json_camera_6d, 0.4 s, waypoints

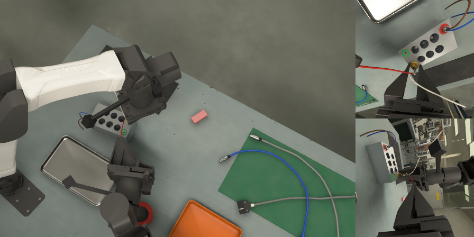R -138 55 875, 12 -89 45, 1 -45 -89, 0. L -126 -1 959, 1 34 94, -39 -86 32, 22. Camera 962, 0 -35 -94
{"right": {"position": [-0.138, 0.055, 0.875], "rotation": [-0.992, -0.114, 0.046, 0.010, -0.449, -0.894], "gripper": 0.000}, "left": {"position": [-0.126, -0.001, 0.959], "rotation": [-0.920, 0.372, -0.125, -0.392, -0.862, 0.320], "gripper": 0.022}}

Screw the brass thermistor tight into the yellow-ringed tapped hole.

{"right": {"position": [-0.138, 0.055, 0.875], "rotation": [-0.993, -0.113, 0.039, 0.016, -0.446, -0.895], "gripper": 0.000}, "left": {"position": [-0.125, -0.001, 0.959], "rotation": [-0.793, 0.574, -0.203, -0.609, -0.743, 0.278], "gripper": 0.022}}
